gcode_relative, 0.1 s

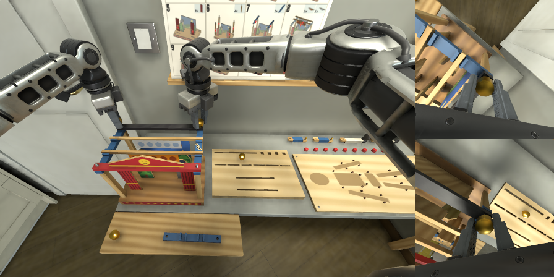R 518 -32 243, 0 0 -100, 61 -79 0, 26. L 554 236 241, 0 0 -100, 95 33 0, 26. Base. Head -7 47. Camera 119 -10 592, 68 -8 -73, -12 -99 0

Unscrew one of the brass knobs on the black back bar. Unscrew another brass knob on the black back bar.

T1 G91 G1 X0.0 Y0.0 Z0.0 A-0.2 B0.0 C0.2 S19.8
T2 G91 G1 X0.0 Y0.0 Z0.0 A0.0 B0.0 C0.0 S19.8
